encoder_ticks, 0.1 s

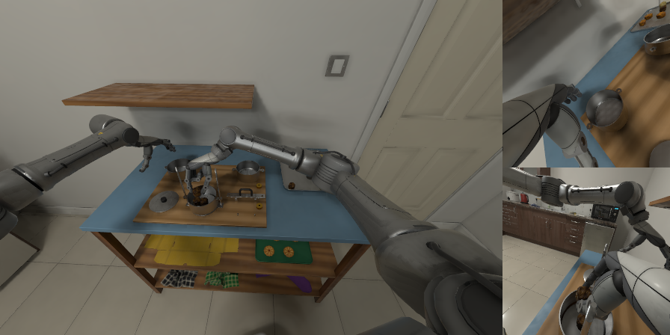R joints 66 32 -52 91 104 -62 -7, 605 70 111, -38 24 -89, 27 95 14, 13, tips 15 29 135, 17 68 136, 7 47 72, -11 46 63. L joints 70 49 -59 76 79 -56 5, 819 228 115, 1 -1 -100, -82 57 -1, 104, tips 6 32 120, 25 -134 120, 7 -133 121, -11 -135 117. Torso joints 641. Base. Head -14 38. Camera 140 -19 552, 76 -19 -62, -24 -97 0
2802,2416,1456,3083,3228,1338,1969,13,15,29,135,17,68,136,7,47,72,-11,46,63,2845,2604,1379,2911,2941,1407,2103,104,6,32,120,25,-134,120,7,-133,121,-11,-135,117,641,0,0,2048,1891,2479

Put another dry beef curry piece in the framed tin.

2780,2412,1440,3093,3217,1361,1963,0,14,36,133,18,61,134,7,47,72,-11,46,63,2845,2603,1379,2909,2941,1407,2102,104,6,33,119,25,-134,120,7,-134,120,-11,-135,117,641,0,0,2048,1891,2479
